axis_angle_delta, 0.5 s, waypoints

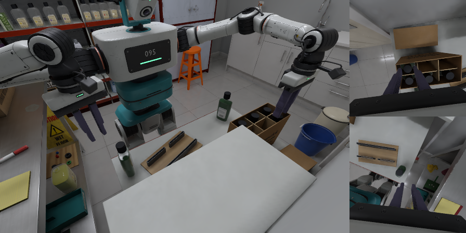R 310 -300 234, 0 0 -100, 20 -98 0, 26. L 583 314 194, 0 0 -100, -7 -100 0, 40. Base. Camera 729 -293 586, -62 43 -65, 59 81 -2

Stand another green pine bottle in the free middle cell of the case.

right position: 0.0 0.0 0.0; rotation: -0.19 -0.98 -0.05 0.3
left position: -6.4 -0.3 1.0; rotation: 0.01 -0.01 -1.00 21.5; gripper: 5.1
base: -0.1 0.0 0.0
